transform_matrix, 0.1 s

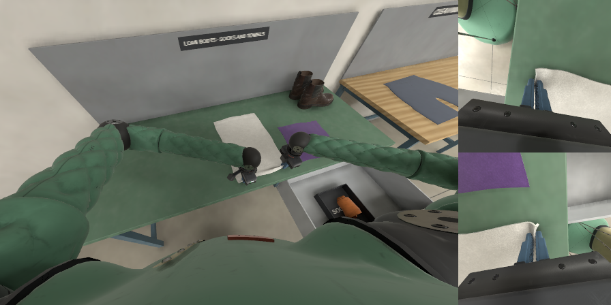R 506 -362 214, 5 1 -100, -98 -21 -6, 7. L 453 -136 216, 5 1 -100, 98 20 5, 5. Base. Head -8 54. Camera 132 -15 916, 58 -8 -81, -14 -99 0
right matrix: 0.209 -0.976 0.054 0.506 -0.978 -0.208 0.014 -0.362 -0.003 -0.056 -0.998 0.214; gripper: 0.007
left matrix: -0.204 0.978 0.051 0.453 0.979 0.204 0.007 -0.136 -0.004 0.051 -0.999 0.216; gripper: 0.005
base: 0.000 0.000 0.000
head: -0.140 0.942

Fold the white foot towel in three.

right matrix: 0.209 -0.976 0.054 0.505 -0.978 -0.208 0.015 -0.363 -0.003 -0.056 -0.998 0.211; gripper: 0.001
left matrix: -0.204 0.978 0.047 0.454 0.979 0.204 0.010 -0.136 0.000 0.048 -0.999 0.213; gripper: 0.000
